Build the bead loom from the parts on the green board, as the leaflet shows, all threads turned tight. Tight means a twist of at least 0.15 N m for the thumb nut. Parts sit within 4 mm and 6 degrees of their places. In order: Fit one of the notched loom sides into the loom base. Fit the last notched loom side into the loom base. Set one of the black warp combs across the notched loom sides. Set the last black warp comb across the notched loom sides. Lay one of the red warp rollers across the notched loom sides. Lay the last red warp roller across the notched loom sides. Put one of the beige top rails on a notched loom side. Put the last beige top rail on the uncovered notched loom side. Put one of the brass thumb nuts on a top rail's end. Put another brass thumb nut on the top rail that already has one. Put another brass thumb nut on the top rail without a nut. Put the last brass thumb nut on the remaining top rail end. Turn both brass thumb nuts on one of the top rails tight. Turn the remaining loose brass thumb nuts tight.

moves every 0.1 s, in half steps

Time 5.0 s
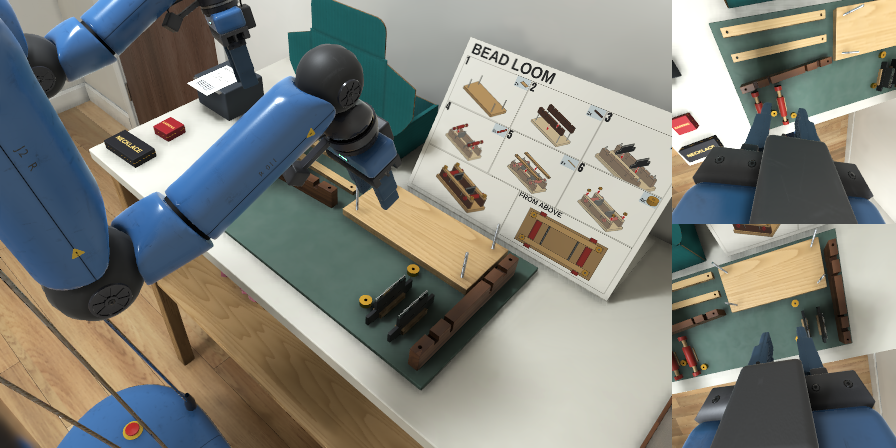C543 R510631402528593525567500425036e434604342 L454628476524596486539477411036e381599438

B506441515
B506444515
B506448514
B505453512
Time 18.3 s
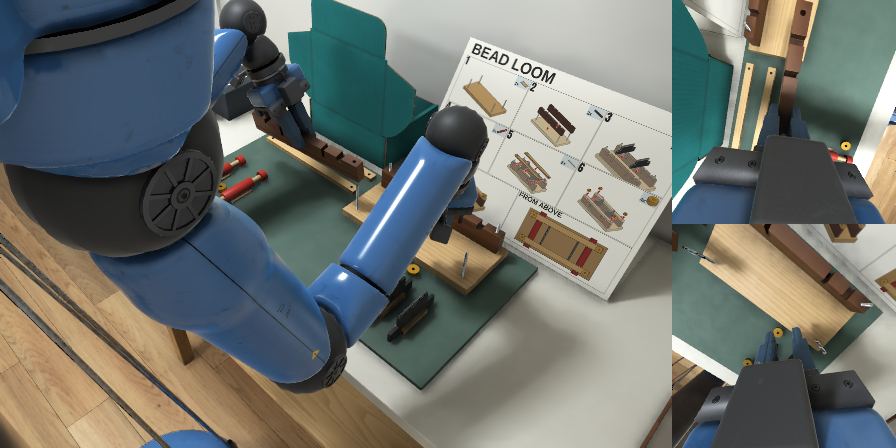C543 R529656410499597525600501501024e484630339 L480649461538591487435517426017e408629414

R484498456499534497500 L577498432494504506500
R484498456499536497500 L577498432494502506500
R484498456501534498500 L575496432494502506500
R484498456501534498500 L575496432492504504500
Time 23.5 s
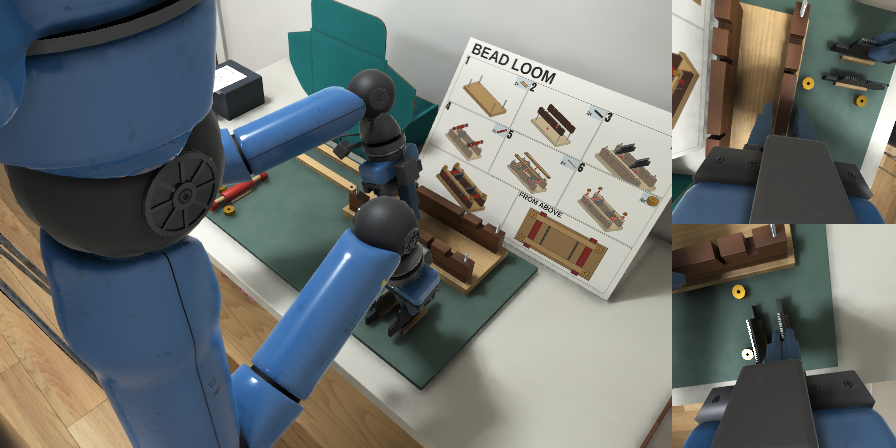C543 R522668383524594525571500429005e459636309 L522665423527593474430500428032e433620408

R511426527 L466436525501492503508
R523428552 L449442533501484506500
R535442574 L434460537502474508500
R543460589 L429484537502468508500
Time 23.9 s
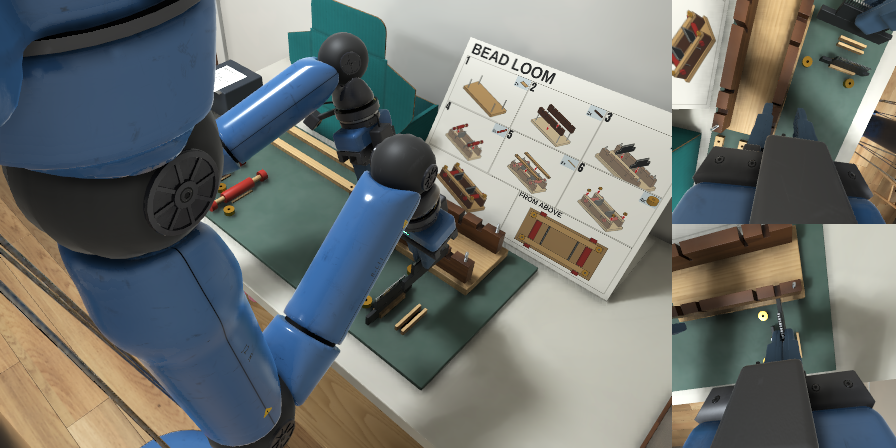C543 R528653396524594524571500429005e470635323 L509653431527594479442499418036e427623409

R546474596 L428500536502466508500
R545480595500498500500 L429506534503466507500
R542484588 L430508532503466507500
R534504571 L430508532501464506500
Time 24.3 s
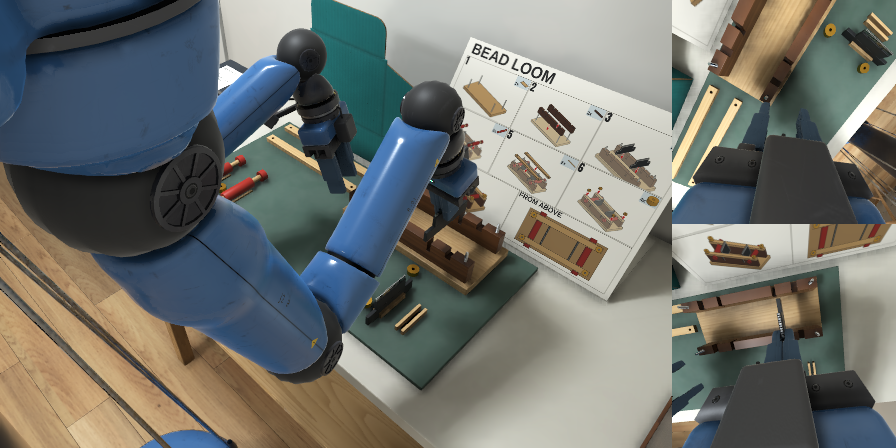C543 R537649416523594524571500430005e482630341 L494654439527596488466498406040e417628407

R524526550 L430506532502464504500
R512534525501500498500 L429506530502466504500
R504530508 L431506531502466504500
R500518500 L430506532503464502500
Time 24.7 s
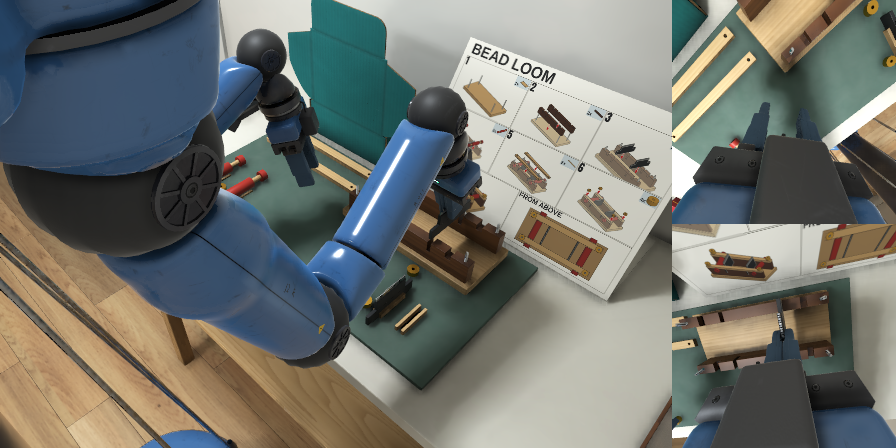C543 R540655421524594524571500430005e484628345 L478655446527596497492499400040e406632404

L430506532503464502500
L431506531502464501500
L432508534503464499500
L432508534503466499500
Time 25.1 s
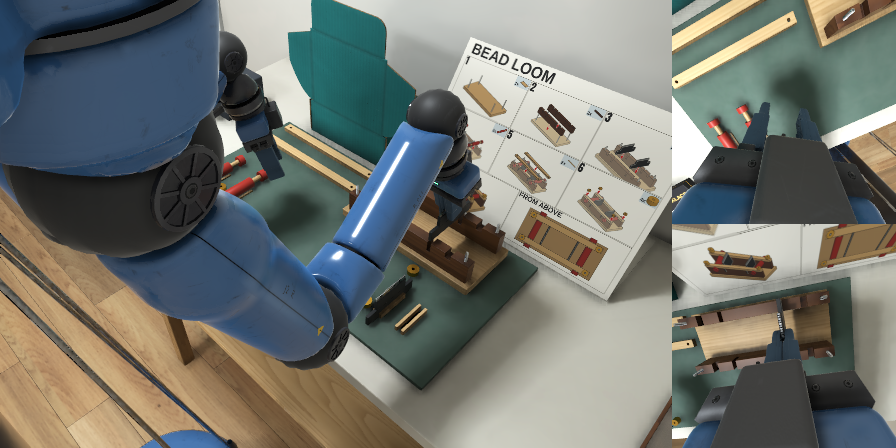C543 R540656421524594524571500430005e484628345 L463657453527596506520501402040e397634399

L430506532503466499500
L430504532504464498500
L430506532502464497500
L431506531502466497500
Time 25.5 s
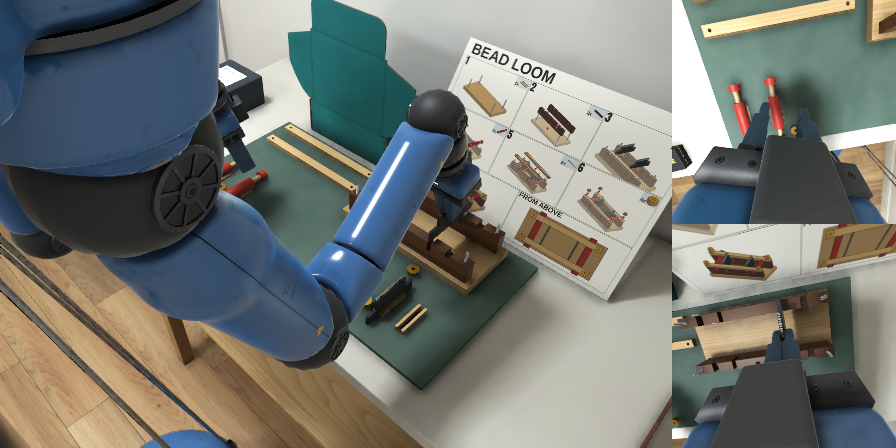C543 R540656421524594524571500430005e484628345 L447658460526595515545501411040e390636394

L433506532503466495500
L433506532503466495500
L436506531503468495500
L448512528503472495500
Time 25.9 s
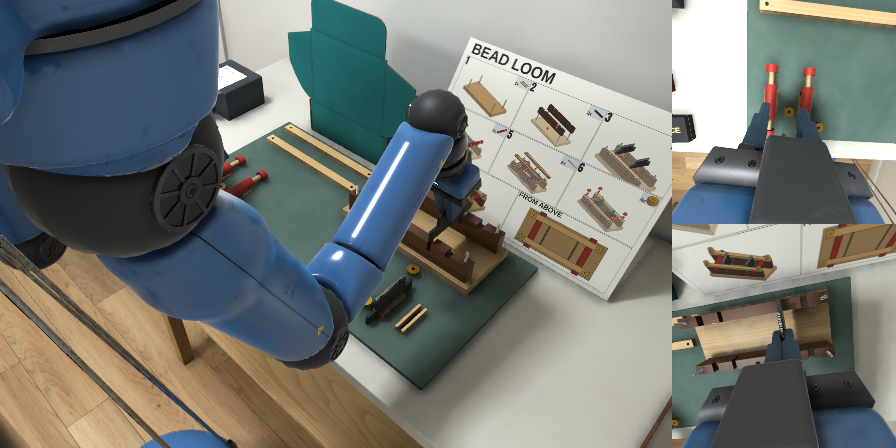C543 R540656421524594524571500430005e484628345 L433660467525594523566501425040e386636389

L464518521502480497500
L484522516501490498500
L498524511
L501516506500498500500
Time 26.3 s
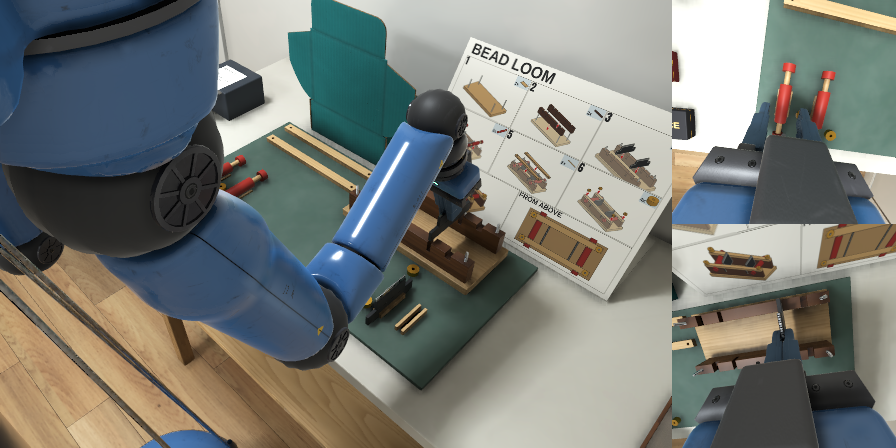C543 R540656421524594524571500430005e484628345 L430664470525593525571500430040e385636387

L502506501
hold
hold
hold
R500502500500498500500
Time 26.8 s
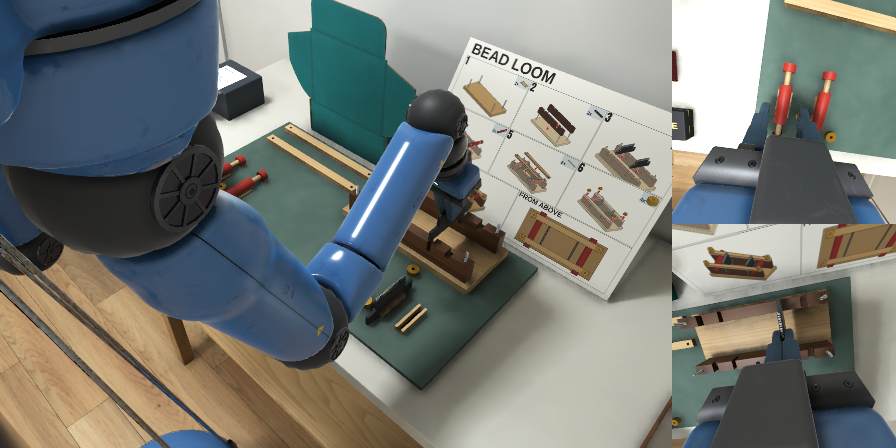C543 R540656421524594524572500430005e484628345 L430665471525593525571500430040e385636387

R500504500
R499508497
R499510497
R500510500
